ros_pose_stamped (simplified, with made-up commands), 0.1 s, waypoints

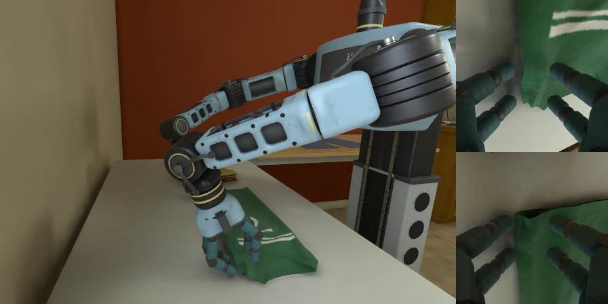R 440 -189 26, -43 0 -90, -90 1 43, 31, tips 19 -24 131, 19 24 131, -19 23 131, -19 -24 131. L 451 175 27, -42 0 -91, -91 0 42, 31, tips 19 24 131, 19 -23 131, -19 -24 131, -19 24 131. Base. Camera 611 589 325, -29 -93 -21, -96 29 4
right_pose: {position: {x: 0.4401, y: -0.1892, z: 0.0264}, orientation: {x: 0.687, y: -0.692, z: -0.154, w: 0.158}}
right_gripper: {position: 0.0314}
right_thumb: {thumb_x: 0.0185, thumb_y: -0.0241, thumb_z: 0.1309}
right_index: {index_x: 0.0186, index_y: 0.0235, index_z: 0.1306}
right_middle: {middle_x: -0.0186, middle_y: 0.0234, middle_z: 0.1312}
right_ring: {ring_x: -0.0186, ring_y: -0.0236, ring_z: 0.1308}
left_pose: {position: {x: 0.4513, y: 0.1750, z: 0.0267}, orientation: {x: 0.689, y: -0.691, z: -0.153, w: 0.154}}
left_gripper: {position: 0.0310}
left_thumb: {thumb_x: 0.0185, thumb_y: 0.0239, thumb_z: 0.1313}
left_index: {index_x: 0.0186, index_y: -0.0233, index_z: 0.1315}
left_middle: {middle_x: -0.0186, middle_y: -0.0238, middle_z: 0.1312}
left_ring: {ring_x: -0.0186, ring_y: 0.0237, ring_z: 0.1312}
base: {forward: 0.0000, left: 0.0000, turn_left: 0.000}

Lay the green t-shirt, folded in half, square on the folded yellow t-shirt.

right_pose: {position: {x: 0.4437, y: -0.1886, z: 0.0294}, orientation: {x: 0.688, y: -0.692, z: -0.154, w: 0.158}}
right_gripper: {position: 0.0339}
right_thumb: {thumb_x: 0.0185, thumb_y: -0.0246, thumb_z: 0.1310}
right_index: {index_x: 0.0186, index_y: 0.0246, index_z: 0.1306}
right_middle: {middle_x: -0.0186, middle_y: 0.0243, middle_z: 0.1311}
right_ring: {ring_x: -0.0186, ring_y: -0.0246, ring_z: 0.1308}
left_pose: {position: {x: 0.4550, y: 0.1760, z: 0.0275}, orientation: {x: 0.689, y: -0.691, z: -0.153, w: 0.154}}
left_gripper: {position: 0.0336}
left_thumb: {thumb_x: 0.0185, thumb_y: 0.0245, thumb_z: 0.1313}
left_index: {index_x: 0.0186, index_y: -0.0243, index_z: 0.1314}
left_middle: {middle_x: -0.0186, middle_y: -0.0248, middle_z: 0.1312}
left_ring: {ring_x: -0.0186, ring_y: 0.0247, ring_z: 0.1312}
base: {forward: -0.0006, left: 0.0000, turn_left: 0.000}
